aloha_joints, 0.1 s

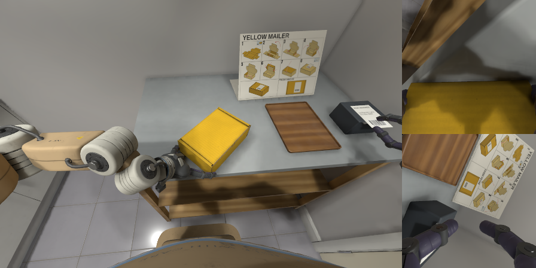R joints 116 126 -124 107 -13 19 45, 368 -577 951, 95 16 -25, 18 39 90, 26, tips 0 -22 146, 0 21 147. L joints 68 19 -89 124 -57 -56 33, 355 -9 836, 49 -51 -71, 71 70 -1, 126, tips 0 81 142, 0 -77 143. Torso joints 442. Base. Head -5 52. Camera 99 -9 1304, 62 -5 -79, -8 -100 0
[1.195, 0.336, -1.547, 2.156, -0.997, -0.980, 0.575, 1.00, 0.000, 0.081, 0.142, 0.000, -0.077, 0.143, 2.020, 2.199, -2.163, 1.870, -0.223, 0.330, 0.782, 0.21, 0.000, -0.022, 0.146, 0.000, 0.021, 0.147, 0.442, 0.000, 0.000, 0.000, -0.079, 0.901]

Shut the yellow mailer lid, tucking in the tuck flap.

[1.196, 0.313, -1.548, 2.143, -1.023, -0.993, 0.615, 1.00, 0.000, 0.050, 0.151, 0.000, -0.033, 0.151, 2.145, 2.308, -2.229, 1.650, -0.159, 0.575, 0.933, 0.21, 0.000, -0.022, 0.146, 0.000, 0.021, 0.147, 0.442, 0.000, 0.000, 0.000, -0.078, 0.901]
